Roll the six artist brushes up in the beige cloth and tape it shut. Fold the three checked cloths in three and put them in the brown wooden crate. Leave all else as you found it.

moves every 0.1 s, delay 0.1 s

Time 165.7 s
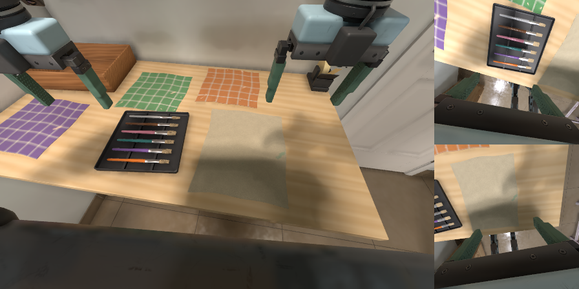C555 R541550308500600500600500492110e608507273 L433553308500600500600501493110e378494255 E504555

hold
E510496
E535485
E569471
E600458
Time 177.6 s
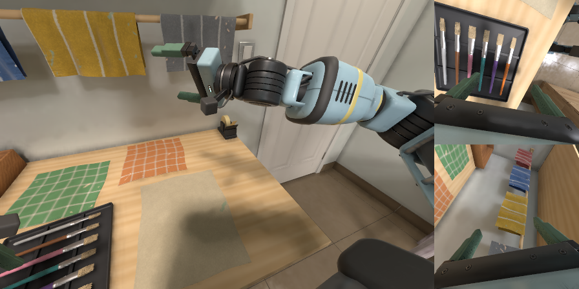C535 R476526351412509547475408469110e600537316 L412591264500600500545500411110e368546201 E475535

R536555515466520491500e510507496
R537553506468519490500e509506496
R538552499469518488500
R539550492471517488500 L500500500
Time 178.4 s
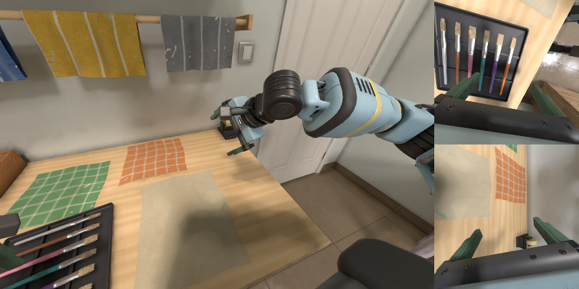C535 R506567350452574546458434562110e607540312 L412591264500600500545500411110e368546201 E475535

R535526474480510487500
R533521474482509488500
R530516475484507488500
R527513476486506488500
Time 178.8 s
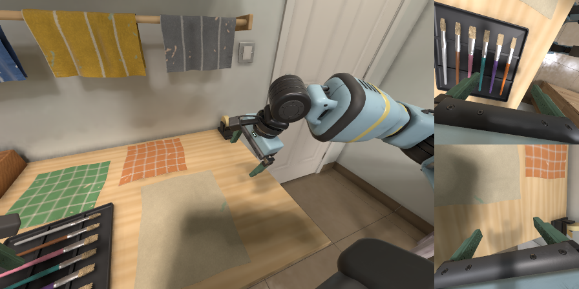C535 R523579338476594524461468586110e611543310 L412592264500600500545500411110e368546201 E475535

R525510478488505489500
R522507481490504491500
R520504484491504492500
R516503486492503493500
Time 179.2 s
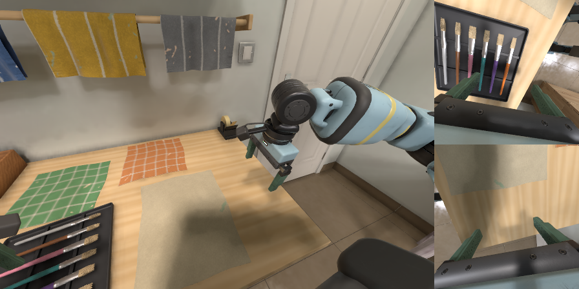C535 R534583329492599509464489593110e612543309 L412591264500600500545500411110e368546201 E475535

R512502489494502494500
R509501492496501496500
R506501496497501498500
R502500498
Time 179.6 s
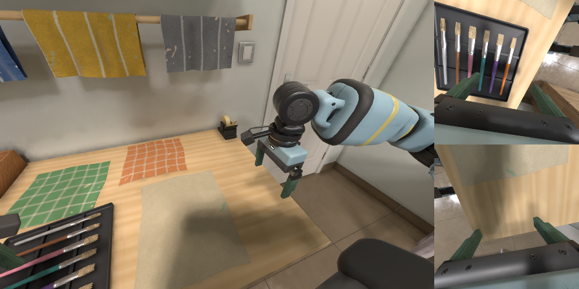C535 R538584324499600501466499594110e613543309 L412591264500600500545500411110e368546201 E475535

hold
hold
hold
E510507
E535524
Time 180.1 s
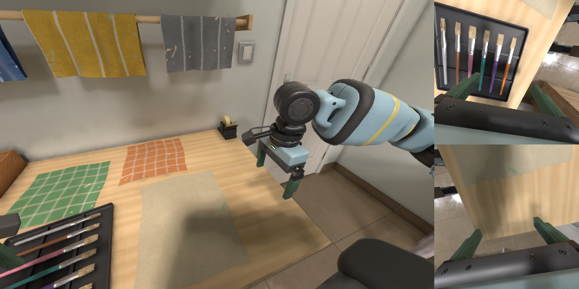C535 R539584324500600500467500594110e613543308 L412591264500600500545500411110e368546201 E475535

E567545
E592562
E599566
E585556
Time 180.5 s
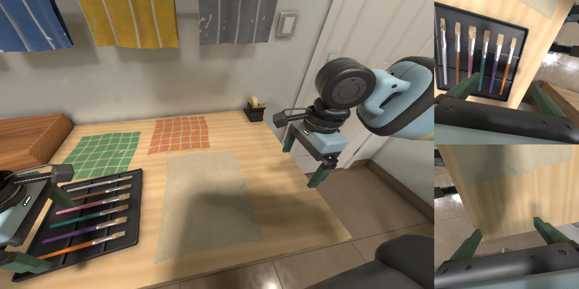C546 R564580311499600500494500600110e631539276 L425587288500600500519500402110e365542240 E491546

E554536
hold
hold
hold
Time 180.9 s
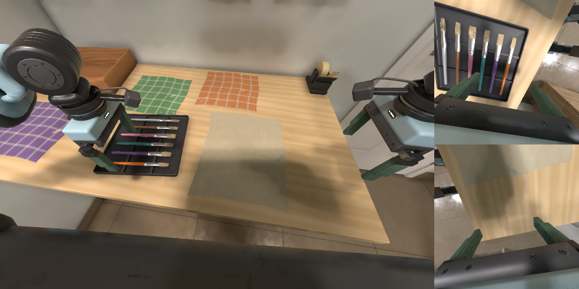C555 R581577296499600500518500598110e638536246 L441584307500600500495500400110e372539274 E505555

hold
hold
hold
L500505500500500500480
L500511500500500501460
